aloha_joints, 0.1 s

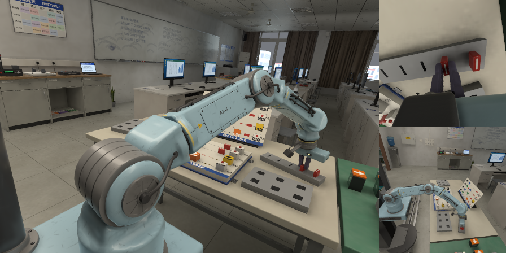R joints 9 67 -26 53 12 63 -32, 746 -235 47, 18 -6 -98, -31 -95 0, 11. Torso joints 507. Base. Camera -128 -248 415, 80 52 -31, 56 -83 7
[0.157, 1.170, -0.447, 0.929, 0.217, 1.098, -0.566, 0.15, 0.507, 0.000, 0.000, 0.000]

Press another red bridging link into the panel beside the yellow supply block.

[0.157, 1.170, -0.447, 0.929, 0.217, 1.099, -0.566, 0.00, 0.507, 0.000, 0.000, 0.000]
